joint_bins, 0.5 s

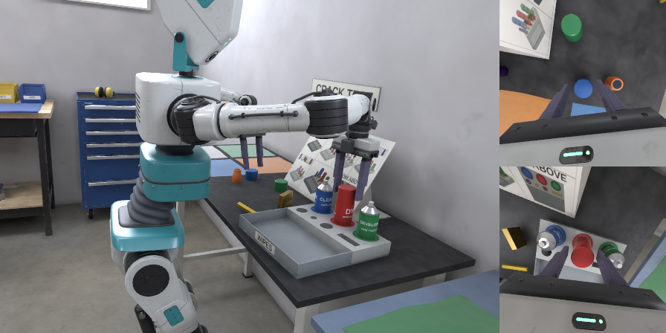R joints 104 46 -100 91 -80 91 27, 503 -257 136, 0 0 -100, 29 -96 0, 70. L joints 106 70 -112 117 -83 69 -24, 415 273 63, 9 -22 -97, -93 -38 0, 68. Torso joints 360. Base. Camera -149 -1114 489, 35 89 -28, 94 -35 8

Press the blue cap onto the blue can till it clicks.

144 131 138 120 137 151 114 140 119 127 125 127 121 119 128 135 128 128 128 128
